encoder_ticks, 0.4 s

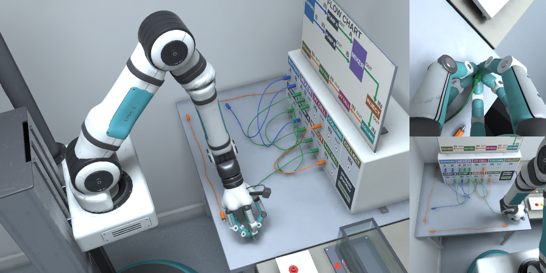R joints -3 35 137 98 -36 95, 406 -126 49, 6 -58 -81, -97 15 -19, 10, tips 0 -14 144, 14 -5 144, 7 10 143, -7 10 143, -12 -5 143. Torso joints 714. Camera 163 -771 1170, 16 68 -72, 94 -33 -10
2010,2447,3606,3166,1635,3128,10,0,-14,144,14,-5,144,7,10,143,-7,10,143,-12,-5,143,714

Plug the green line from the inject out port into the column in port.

1999,2441,3617,3141,1627,3136,0,0,-3,138,-2,0,134,-3,-3,133,2,-3,133,4,1,133,714
